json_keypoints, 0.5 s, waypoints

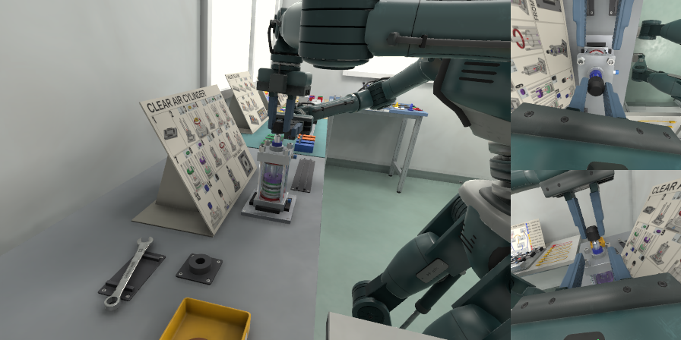R 440 -132 967, 12 99 -1, 99 -12 0, 40. L 447 -64 994, 1 1 -100, -96 26 -1, 27. Base. Camera 376 608 1143, 16 -92 -37, -98 -20 7
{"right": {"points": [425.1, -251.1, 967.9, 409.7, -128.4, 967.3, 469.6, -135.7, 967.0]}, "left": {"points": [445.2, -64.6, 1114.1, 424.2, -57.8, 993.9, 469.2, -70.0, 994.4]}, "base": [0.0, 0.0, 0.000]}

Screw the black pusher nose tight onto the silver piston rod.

{"right": {"points": [425.2, -251.1, 967.8, 409.7, -128.3, 967.2, 469.7, -135.6, 966.9]}, "left": {"points": [447.1, -65.3, 1112.0, 446.5, -54.5, 992.0, 450.6, -74.0, 991.9]}}
